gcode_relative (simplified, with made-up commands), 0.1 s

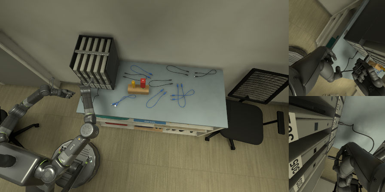R 681 -30 143, 23 92 -30, 8 -33 -94, 0, tips 18 37 106, 19 52 107, 7 45 62, -10 43 56, -22 41 51. L 610 -1 105, 16 -96 -21, -33 -25 91, 12, tips 17 -28 107, 18 -66 108, 6 -44 75, -10 -40 66, -22 -39 60. Base. Camera 336 -721 1354, 34 11 -93, 32 -95 1

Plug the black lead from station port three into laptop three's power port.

T1 G91 G1 X0.9 Y-0.2 Z0.0 A0.0 B0.9 C-0.9 S0.0
T2 G91 G1 X0.0 Y0.0 Z0.0 A0.0 B0.0 C0.0 S11.7
